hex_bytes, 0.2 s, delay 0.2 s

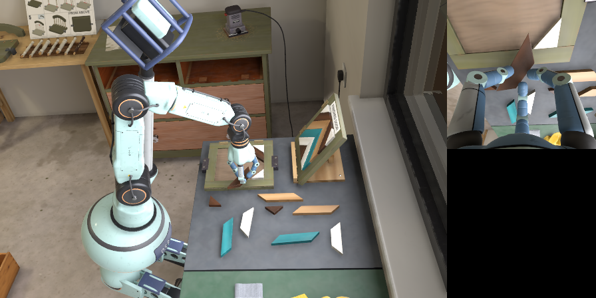R -62 1157 1193, -1 100 -1, 78 0 -62, 24, tips 0 -23 147, 14 11 144, -15 11 145. Base. Camera 1226, -7 65 76, 99 11 0

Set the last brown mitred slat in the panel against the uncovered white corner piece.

8FC7CF8357EE808896F06800800800800800800800800800800800800
